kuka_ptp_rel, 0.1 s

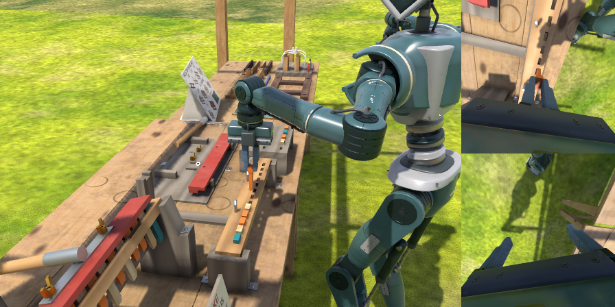R joints 107 98 -88 134 -78 105 -103, 266 -381 266, -1 0 -100, 64 77 -1, 110. L joints 104 116 -96 120 -92 98 -56, 236 513 202, 1 -1 -100, -87 -50 0, 13. Torso joints 444. Base. Camera -401 1260 703, 62 -66 -43, -73 -68 -3

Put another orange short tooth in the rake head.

R: PTP_REL {A1 0.02, A2 0.09, A3 0.02, A4 0.08, A5 0.01, A6 0.01, A7 -0.01}
L: PTP_REL {A1 -0.59, A2 0.51, A3 -0.79, A4 -0.33, A5 -0.55, A6 -1.33, A7 -0.78}
L: GRIP(7.0)
